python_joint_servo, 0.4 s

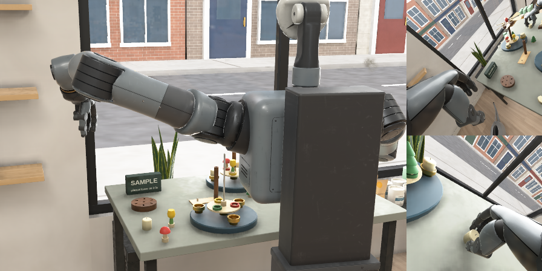R joints 49 39 -55 69 35 -54 54, 738 -231 30, 0 1 -100, 99 -15 0, 23, tips 17 28 124, 25 67 124, 6 67 124, -13 40 62. L joints 70 127 -72 109 126 -52 -22, 458 529 312, 0 0 -100, -96 27 -1, 48, tips 17 -15 124, 26 -79 125, 6 -79 125, -13 -40 67. Torso joints 675. Base. Camera -1096 447 670, 96 -17 -24, -17 -98 1
right.servo_j([0.856, 0.685, -0.965, 1.196, 0.603, -0.945, 0.943])
right.gripper.move(0.023)
right.move_thumb(0.017, 0.028, 0.124)
right.move_index(0.025, 0.067, 0.124)
right.move_middle(0.006, 0.067, 0.124)
right.move_ring(-0.013, 0.040, 0.062)
left.servo_j([1.222, 2.225, -1.262, 1.902, 2.205, -0.901, -0.379])
left.gripper.move(0.048)
left.move_thumb(0.017, -0.015, 0.124)
left.move_index(0.026, -0.079, 0.125)
left.move_middle(0.006, -0.079, 0.125)
left.move_ring(-0.013, -0.040, 0.067)
torso.move(0.675)
base.move(0.000, 0.000, 0.000)

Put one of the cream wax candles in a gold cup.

right.servo_j([0.869, 0.747, -0.949, 1.324, 0.632, -1.025, 0.952])
right.gripper.move(0.008)
right.move_thumb(0.018, 0.038, 0.121)
right.move_index(0.025, 0.062, 0.123)
right.move_middle(0.006, 0.062, 0.123)
right.move_ring(-0.013, 0.041, 0.058)
left.servo_j([1.222, 2.226, -1.264, 1.903, 2.206, -0.899, -0.381])
left.move_index(0.027, -0.079, 0.125)
left.move_middle(0.006, -0.080, 0.125)
left.move_ring(-0.013, -0.040, 0.066)
